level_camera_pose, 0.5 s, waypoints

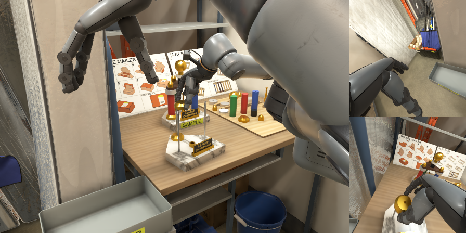R 19 298 855, -31 94 -12, -27 3 96, 33, tips 16 8 124, 26 69 125, 6 45 63, -13 42 57. L -98 101 413, 0 100 1, 100 -1 6, 96, tips 17 13 122, 29 -106 123, 6 -107 125, -18 -107 121. Base. Camera 509, -1 38 93, 100 3 0
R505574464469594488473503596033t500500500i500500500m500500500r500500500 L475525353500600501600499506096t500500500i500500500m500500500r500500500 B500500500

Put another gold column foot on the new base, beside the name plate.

R502577461469594487473504596018t503517499i499484496
